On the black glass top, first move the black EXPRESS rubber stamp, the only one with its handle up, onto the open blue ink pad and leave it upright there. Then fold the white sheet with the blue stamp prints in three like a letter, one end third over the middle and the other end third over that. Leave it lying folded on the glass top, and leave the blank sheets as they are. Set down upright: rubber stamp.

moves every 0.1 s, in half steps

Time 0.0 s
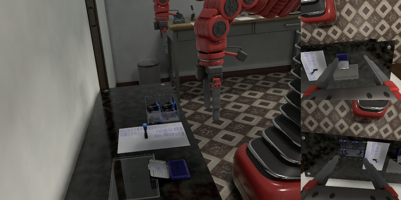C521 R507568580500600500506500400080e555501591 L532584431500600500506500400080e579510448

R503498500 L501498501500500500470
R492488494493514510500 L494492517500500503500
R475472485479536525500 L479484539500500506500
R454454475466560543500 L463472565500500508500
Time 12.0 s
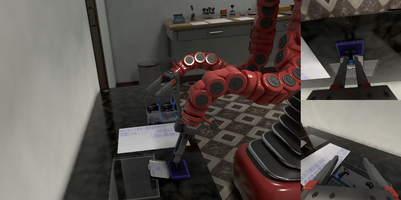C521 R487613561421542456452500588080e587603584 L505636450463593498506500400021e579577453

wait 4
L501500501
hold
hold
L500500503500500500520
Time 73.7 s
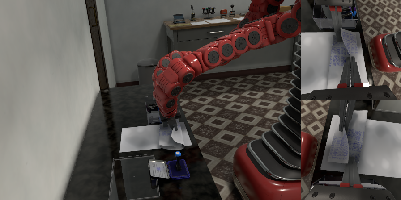C521 R500646531503588453400500493000e546581574 L510639511515584552598482502002e541556488

hold
L501498501500500500500
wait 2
L497500500500500503500
L494502500500500506500
L490504498498500507500
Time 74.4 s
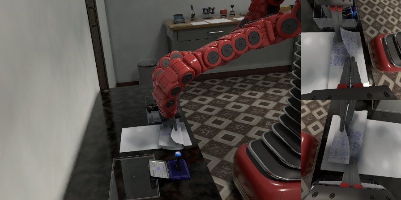C521 R500646531503588453400500493000e546581574 L509640511514585551598482502002e541556488

L486504500498500510540
L480502499495498513540
L475500499492498515540
L470500501491498517533
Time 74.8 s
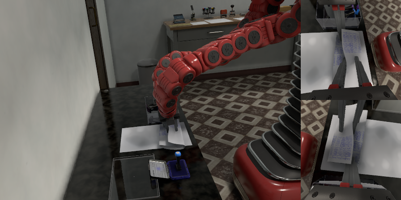C521 R500646531503588453400500493000e546581574 L506640511509586550599488502032e542556489

L469500499488498517500
L473502501487498515500
L480506499487498512500
L484512498487496510500
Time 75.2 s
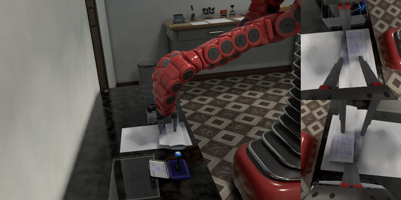C521 R500646531503588453400500493000e546581574 L502641511501590545600497504050e542554493

L490518498488496508500
L493520501
L493520498
L494518500
